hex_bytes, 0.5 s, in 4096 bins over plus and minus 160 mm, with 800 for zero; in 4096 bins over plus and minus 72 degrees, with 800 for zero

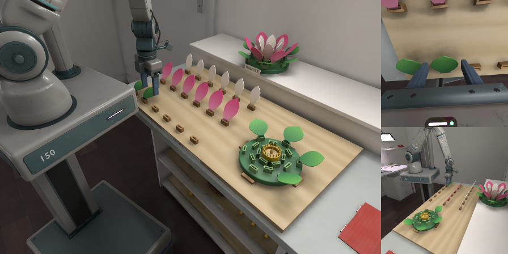R -163 484 828, -4 100 -3, 64 0 -77, 65. Base. Camera 549, -1 63 77, 100 2 0

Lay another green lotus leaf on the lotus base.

7FD80888380080080068C800800800
